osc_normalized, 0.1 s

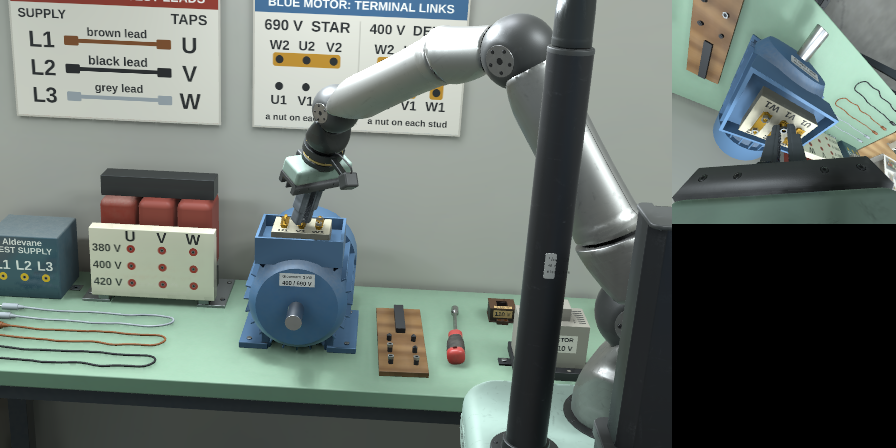R 410 488 245, 30 25 -92, -65 76 0, 9. Camera -1182 352 800, 94 5 -34, 6 -100 4

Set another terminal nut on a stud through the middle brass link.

[0.001, 0.000, 0.000, -0.002, -0.001, -0.131, 1.00]
